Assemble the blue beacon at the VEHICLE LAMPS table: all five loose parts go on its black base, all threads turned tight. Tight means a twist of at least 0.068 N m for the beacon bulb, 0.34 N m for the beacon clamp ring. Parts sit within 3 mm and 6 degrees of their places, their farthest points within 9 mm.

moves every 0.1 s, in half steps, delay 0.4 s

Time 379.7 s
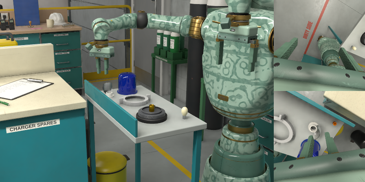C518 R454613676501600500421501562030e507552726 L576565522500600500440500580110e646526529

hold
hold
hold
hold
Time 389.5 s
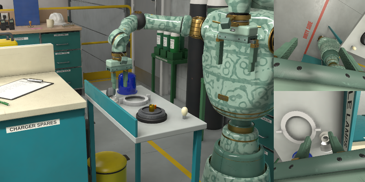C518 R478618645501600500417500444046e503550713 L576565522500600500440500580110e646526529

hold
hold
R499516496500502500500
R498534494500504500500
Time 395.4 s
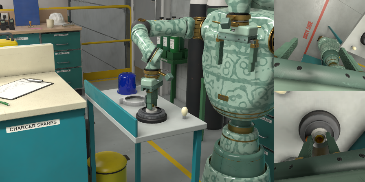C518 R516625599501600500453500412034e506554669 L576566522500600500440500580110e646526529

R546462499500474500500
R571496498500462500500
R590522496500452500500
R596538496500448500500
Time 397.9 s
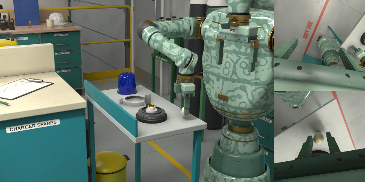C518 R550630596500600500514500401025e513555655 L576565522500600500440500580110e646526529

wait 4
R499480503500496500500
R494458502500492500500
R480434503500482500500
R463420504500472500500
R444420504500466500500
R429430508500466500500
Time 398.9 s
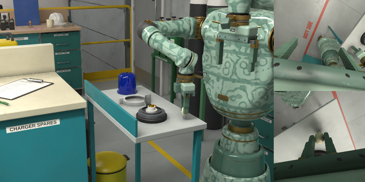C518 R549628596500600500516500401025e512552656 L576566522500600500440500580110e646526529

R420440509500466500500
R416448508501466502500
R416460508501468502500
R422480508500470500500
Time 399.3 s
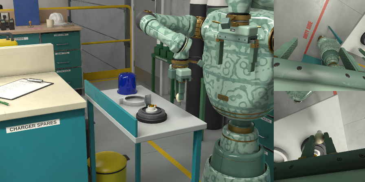C518 R540612596500600500536499407025e510541663 L576565522500600500440500580110e646526529

R445518506500472500500
R470550504501476502500
R488556502501484502500
R498544501500492500500
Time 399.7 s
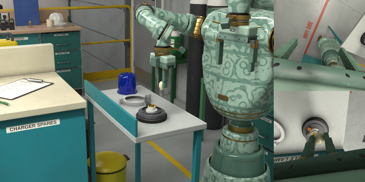C518 R522602598500600500558499418025e509536670 L576566522500600500440500580110e646526529

R503524501
hold
hold
hold
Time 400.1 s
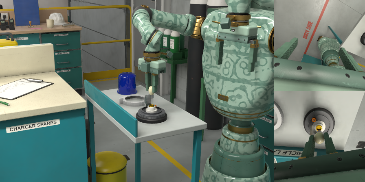C518 R516611599500600500569500428025e507541670 L576566522500600500440500580110e646526529

hold
R501510502
R501520502
R501520502
R501516502
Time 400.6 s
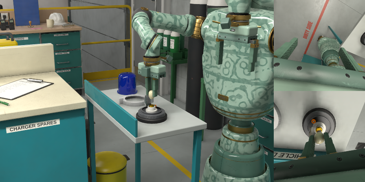C518 R516613599500600500570500428025e507542670 L576565522500600500440500580110e646526529

R501514502
R501514502500502500500
R500508500500518500500
R503504501501536502500
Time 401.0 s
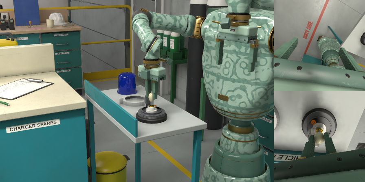C518 R516617599500600500570500428025e507544669 L576566522500600500440500580110e646526529

R503504501500562500500
R503504501500584500500
R503504501500596500500
R503504501500602500500
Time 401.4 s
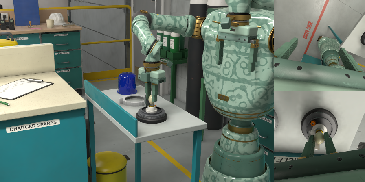C518 R516619599500600500560500420025e507545669 L576565522500600500440500580110e646526529

R503504501500606500500
R504504501499606498500
R504504501499606498500
R504504501502604499500
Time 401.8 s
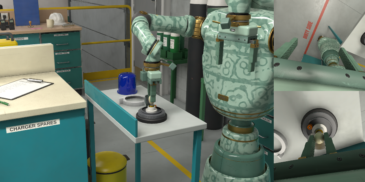C518 R516619599499600500506500400025e506547670 L576566522500600500440500580110e646526529

R506504500500606500500
R506504500500606500500
R504504499499606498500e497528503
R504504499499606498500
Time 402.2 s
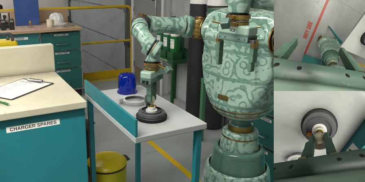C518 R516619599499600500434499425025e506550670 L576565522500600500440500580110e646526529

R504504499499606498500
R503504497500606500500
R501504497500606500500
R501504497499606498500
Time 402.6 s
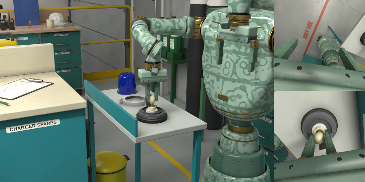C518 R516619599499600500400499493025e505554671 L576566522500600500440500580110e646526529

R499504498499604498500
R499504498500606500500
R499504498500606500500
R497502499498606501500
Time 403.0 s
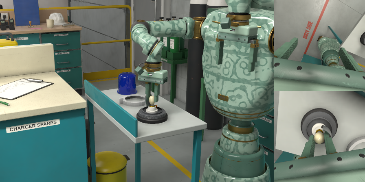C518 R517619599499600500431499572025e505558670 L576565522500600500440500580110e646526529

R497502499498606501500
R497502499500606500500
R497502499500604500500
R497502499498604501500
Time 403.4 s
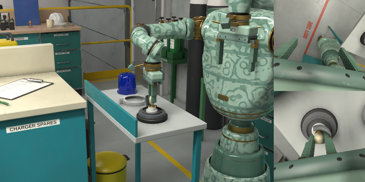C518 R517619599500600501492499600025e506562670 L576565522500600500440500580110e646526529

R498502501498602501500e503534503
R498502501498596501500
R498502501500576500500
R498502501500552500500
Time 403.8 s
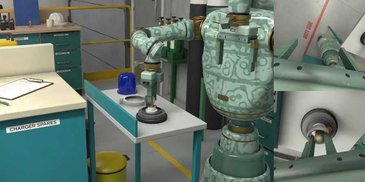C518 R516619598500600501564500577025e506566670 L576565522500600500440500580110e646526529

R498502501498528501500
hold
R500502500500502500500
hold
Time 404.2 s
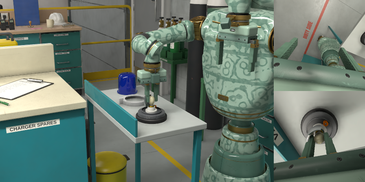C518 R516619598500600501597500525025e507571670 L576565522500600500440500580110e646526529

R500500500
hold
hold
hold
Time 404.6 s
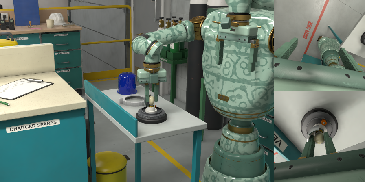C518 R516619598500600500599500517025e507572670 L576565522500600500440500580110e646526529

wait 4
R500500500500500500505
R500500500500500500503
hold
R501490502
R501474502
R501466502500486500500
R503470503500464500500
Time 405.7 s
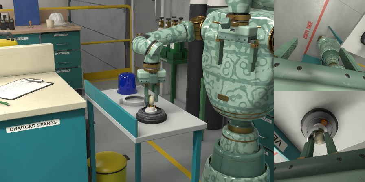C518 R516620598500600500599500517028e507572670 L576566522500600500440500580110e646526529

R503480503500436500500
R503490501500410500500
R502498499500394500500
R500500500500388500500
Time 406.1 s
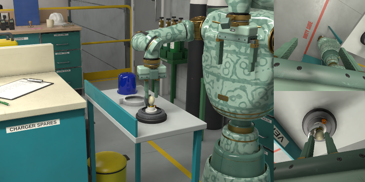C518 R516613599500600500594500535028e506567670 L576565522500600500440500580110e646526529

R501500502500386500500
R501498502500388500500
R503498501500388500500
R503498501500386500500
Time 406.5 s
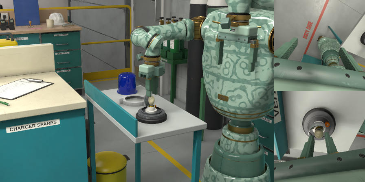C518 R516613599500600500551500586028e505561671 L576566522500600500440500580110e646526529

R501500502499386498500
R500500500499388498500
R500498500498388501500
R500498500498386501500
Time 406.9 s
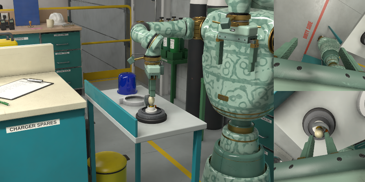C518 R516613599500600501469499595028e505556671 L576566522500600500440500580110e646526529

R501498502500386500500
R503500501500386500500
R502498499500386500500
R500500500500388500500e501492502
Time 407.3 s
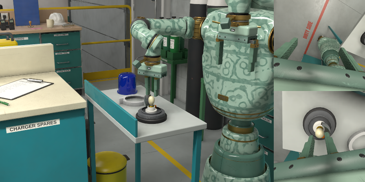C518 R516613599500600500408500540028e505551671 L576566522500600500440500580110e646526529

R501498502500388500500
R501500502499388498500
R500498500499402498500
R500498500500426500500
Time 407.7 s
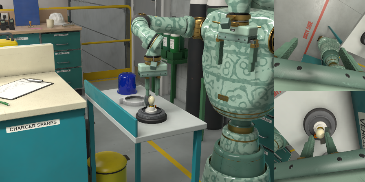C518 R516613599500600500414500449028e506548670 L576566522500600500440500580110e646526529

R503498501500454500500
R503500501500480500500
hold
hold
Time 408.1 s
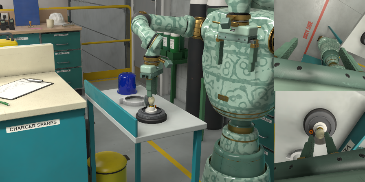C518 R516613599500600500459500409028e506546670 L576565522500600500440500580110e646526529

R497512499
R495524498
R497530497
R499526498
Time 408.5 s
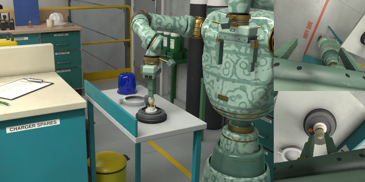C518 R516613599500600500467500406028e506545670 L576566522500600500440500580110e646526529

R500518500
hold
hold
R500498500500502500495
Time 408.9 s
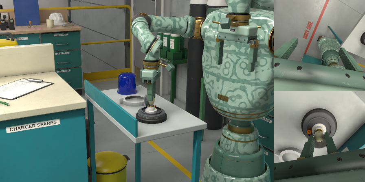C518 R516618598500600500467500406028e506549669 L576565522500600500440500580110e646526529

hold
hold
hold
R501498502498502501500
